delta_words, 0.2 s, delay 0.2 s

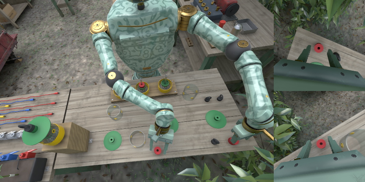R 20 689 61, -17 77 -62, -96 0 26, 57. L 412 689 102, 7 97 -25, -97 0 -25, 56. Base. Camera 1581, -11 86 50, 99 12 0

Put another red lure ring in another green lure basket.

R down 16 L right 0
